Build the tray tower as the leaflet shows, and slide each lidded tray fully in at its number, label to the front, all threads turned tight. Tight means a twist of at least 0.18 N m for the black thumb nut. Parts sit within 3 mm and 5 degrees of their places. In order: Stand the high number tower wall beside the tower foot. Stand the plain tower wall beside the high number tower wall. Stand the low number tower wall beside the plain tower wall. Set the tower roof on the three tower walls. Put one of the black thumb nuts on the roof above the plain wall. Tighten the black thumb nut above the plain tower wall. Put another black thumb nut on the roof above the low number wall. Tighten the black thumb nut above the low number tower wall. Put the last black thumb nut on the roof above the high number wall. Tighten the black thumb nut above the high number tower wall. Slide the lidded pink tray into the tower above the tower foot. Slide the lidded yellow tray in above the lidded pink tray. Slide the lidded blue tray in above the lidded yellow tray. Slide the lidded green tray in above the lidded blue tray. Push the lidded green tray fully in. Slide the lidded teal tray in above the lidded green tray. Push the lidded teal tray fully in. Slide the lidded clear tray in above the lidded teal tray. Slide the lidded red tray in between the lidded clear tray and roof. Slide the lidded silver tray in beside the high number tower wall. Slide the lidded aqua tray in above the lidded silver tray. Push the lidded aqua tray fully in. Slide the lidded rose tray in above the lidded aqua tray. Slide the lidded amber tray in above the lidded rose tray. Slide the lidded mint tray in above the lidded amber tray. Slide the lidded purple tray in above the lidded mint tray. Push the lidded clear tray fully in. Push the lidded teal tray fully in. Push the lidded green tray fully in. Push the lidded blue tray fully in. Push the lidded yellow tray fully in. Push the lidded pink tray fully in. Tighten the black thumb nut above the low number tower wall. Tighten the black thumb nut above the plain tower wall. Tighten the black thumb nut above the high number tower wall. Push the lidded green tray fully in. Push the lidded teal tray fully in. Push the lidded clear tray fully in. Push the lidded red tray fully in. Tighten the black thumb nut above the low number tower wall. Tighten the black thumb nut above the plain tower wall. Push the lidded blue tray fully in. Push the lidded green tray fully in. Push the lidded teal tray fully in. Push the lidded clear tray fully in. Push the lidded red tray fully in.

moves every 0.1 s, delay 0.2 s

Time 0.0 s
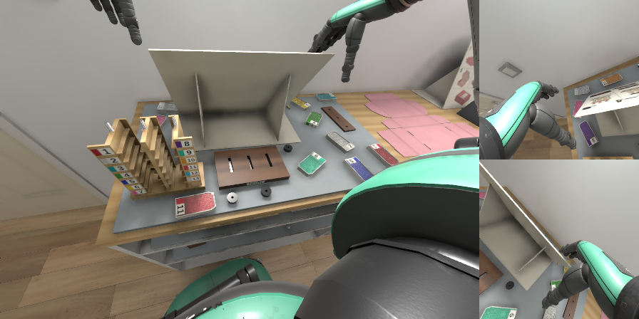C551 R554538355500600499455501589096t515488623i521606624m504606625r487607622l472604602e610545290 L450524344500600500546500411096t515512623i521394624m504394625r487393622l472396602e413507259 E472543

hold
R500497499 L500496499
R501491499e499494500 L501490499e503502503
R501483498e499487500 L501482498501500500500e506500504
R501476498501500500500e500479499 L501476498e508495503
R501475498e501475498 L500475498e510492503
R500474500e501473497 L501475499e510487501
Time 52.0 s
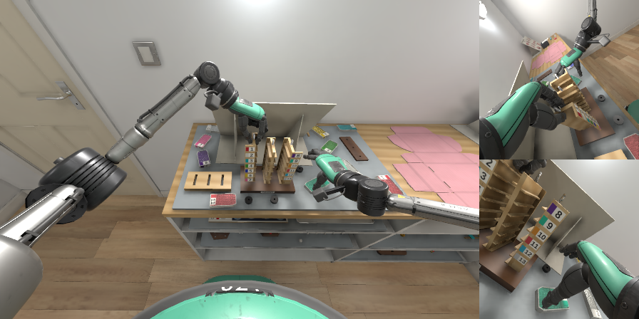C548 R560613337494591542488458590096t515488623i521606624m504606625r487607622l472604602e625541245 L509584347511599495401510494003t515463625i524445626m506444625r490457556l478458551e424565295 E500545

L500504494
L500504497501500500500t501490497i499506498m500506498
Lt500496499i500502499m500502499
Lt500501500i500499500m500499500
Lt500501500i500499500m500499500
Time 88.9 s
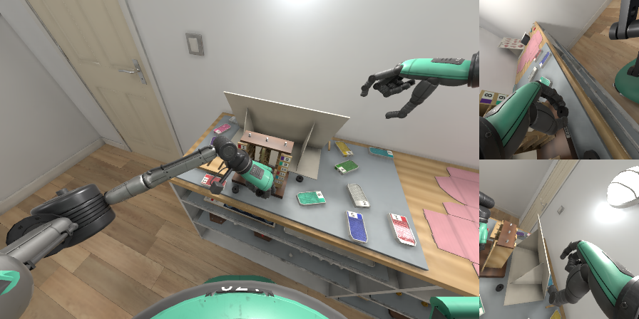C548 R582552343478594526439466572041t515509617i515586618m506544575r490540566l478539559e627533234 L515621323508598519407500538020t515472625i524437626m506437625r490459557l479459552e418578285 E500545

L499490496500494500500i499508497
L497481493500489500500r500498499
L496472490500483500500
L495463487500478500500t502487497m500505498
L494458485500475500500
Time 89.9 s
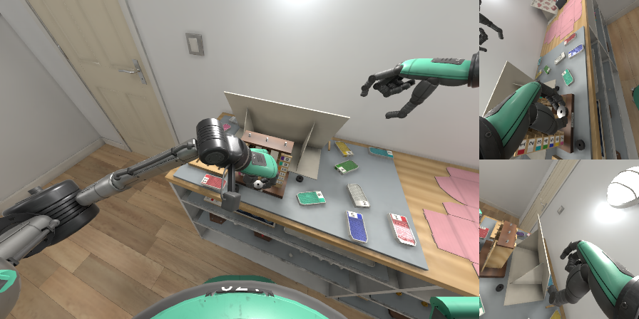C548 R582552343478594526439466572041t515509617i515586618m506544575r490540566l478539559e627533234 L511593313496598520402500479019t515472625i524438626m507437625r490457556l478458551e411574285 E500545

L499456498499473500500
L502459508499473501500e531476525
L505464518499473501500e529467526
L508473527500474501500e524460523
L511482535500474501500e520457519
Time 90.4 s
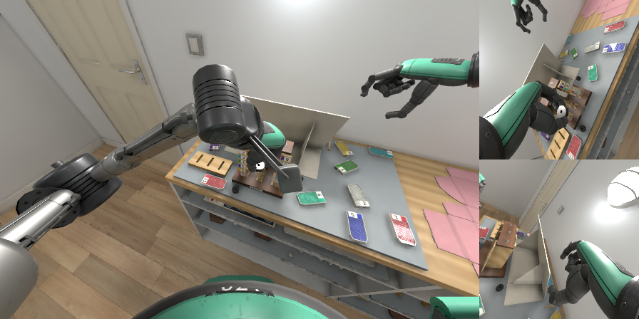C548 R582552343478594526439466572041t515509617i515586618m506544575r490540566l478539559e627533234 L510570313487598515425500434019t515472625i524438626m507437625r490457556l478458551e423566295 E500545

L512490542500473500500e518456514
L513498544500473500500e519459510
L513505543500474500500e522463507
L512511540501474500500e523470504
L509517532501476500500e523478502
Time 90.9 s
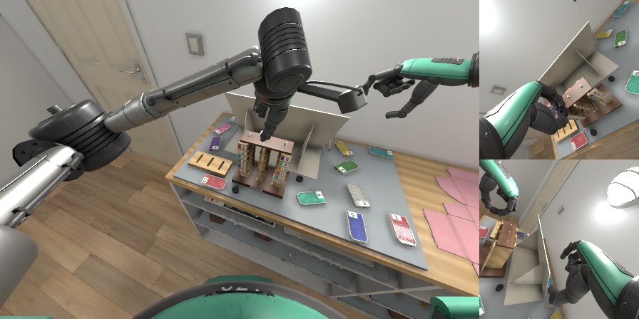C548 R582552343478594526439466572041t515509617i515586618m506544575r490540566l478539559e627533234 L515563333480598506466499406019t515472625i524438626m507437625r490457556l478458551e434544304 E500545

L507521522501479499500e522485501
L503520512500485499500e514494500
L501513505500491500500
L500506502501496500500
L500503500
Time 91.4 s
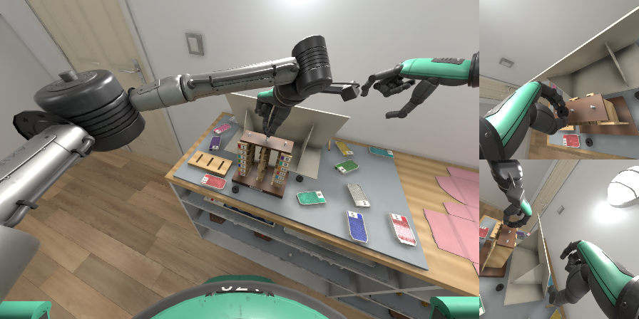C548 R582552343478594526439466572041t515509617i515586618m506544575r490540566l478539559e627533234 L519572346479598499503499400019t515472625i524438626m507437625r490457556l478458551e445533305 E500545

hold
hold
L501502501
L501504502
L502505502
L502504502
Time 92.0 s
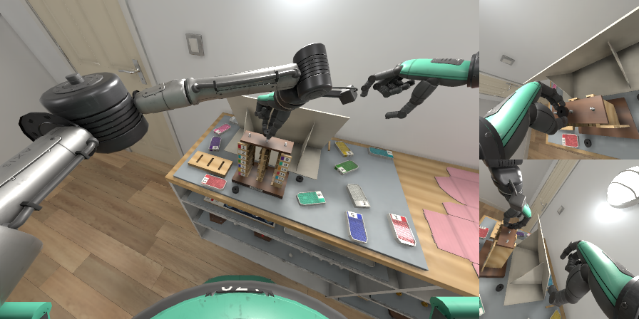C548 R582553343478594526439466572041t515509617i515586618m506544575r490540566l478539559e627533234 L519574346479598499505500400019t515472625i524438626m507437625r490457556l478458551e447534305 E500545

L501503501
hold
hold
L500499500
hold
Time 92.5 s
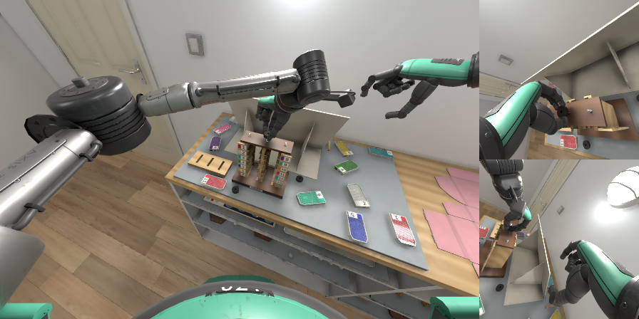C548 R582553343478594526439466572041t515509617i515586618m506544575r490540566l478539559e627533234 L520576347479598499505500400019t515472625i524438626m507437625r490457556l478458551e448535305 E500545

L500501500
L500503500
L500504500
L500504500
hold
L500502499
hold
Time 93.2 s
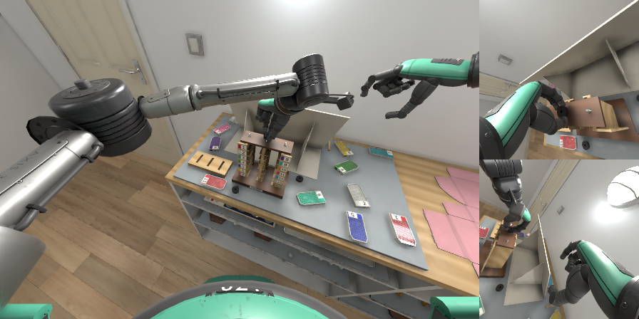C548 R582553343478594526439466572041t515509617i515586618m506544575r490540566l478539559e627533234 L520577347479598499505500400019t515472625i524438626m507437625r490457556l478458551e448536305 E500545

hold
hold
L499502500
L499504500499503500500
L500503499499523500500
L500501497500544500500
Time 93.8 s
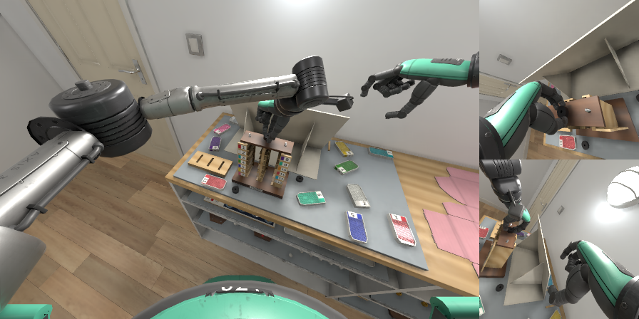C548 R582553343478594526439466572041t515509617i515586618m506544575r490540566l478539559e627533234 L520578347479598499504500400019t515472625i524438626m507437625r490457556l478458551e447537305 E500545

L499501497500554500500m499503499e452503497
L498501497499556500500
L498501497499556500500
L498501497500555499500e470507492
L498501498500553499500e481503494
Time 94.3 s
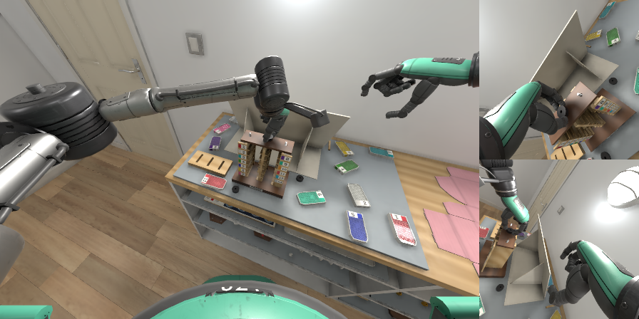C548 R582552343478594526439466572041t515509617i515586618m506544575r490540566l478539559e627533234 L520578346483598513437499423019t515471625i524437626m506437625r490457556l478458551e430537304 E500545

L497501499500550499500
L497501500499550499500
L498501500499551499500
L498500501500552500500
L498501501500554500500e541497508
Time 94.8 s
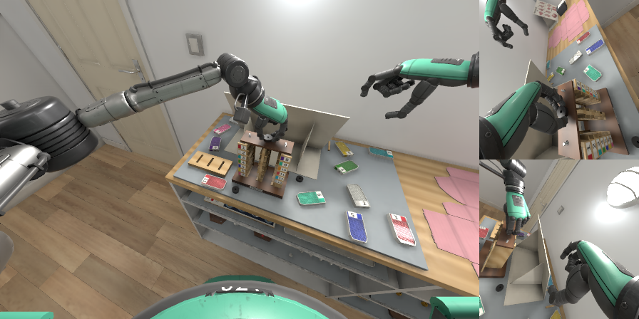C548 R582552343478594526439466572041t515509617i515586618m506544575r490540566l478539559e627533234 L519578346501598521400499507019t515471625i524437626m506437625r490457556l478458551e423542302 E500545

L499500501499555500500
L499500501499552500500
L499501500500545500500t501490497i499506498m500502499e560478499
L499500500500528501500t500497500i500502500m500501500
L499499500t500501500i500499500m500499500
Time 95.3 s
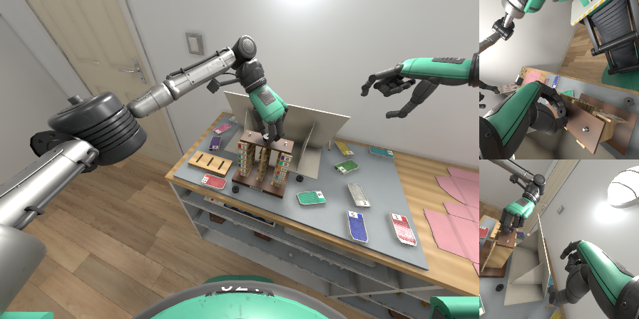C548 R582552343478594526439466572041t515509617i515586618m506544575r490540566l478539559e627533234 L519578346520598508457501590019t515471625i524437626m506437625r490457556l478458551e452538304 E500545

Lt500501500i500499500m500499500
Lt500501500i500498500m500498500
L500499500500500500500t500502500i500497500m500497500
Lt500505500i500493500m500494500r500501501l500501501
Lm500494500r500502504l500501504
